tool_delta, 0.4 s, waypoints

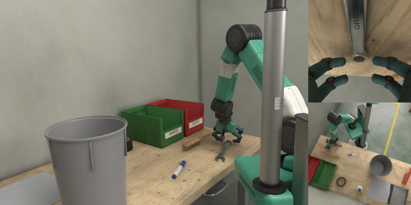R 347 465 1234, 27 80 54, -89 0 45, 44, tips 18 -30 130, 18 30 131, -18 30 131, -18 -30 131. Camera 488, -1 21 98, 100 6 0

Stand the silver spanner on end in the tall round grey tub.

R502500510500500500495t500503500i500498500m500498500r500502500
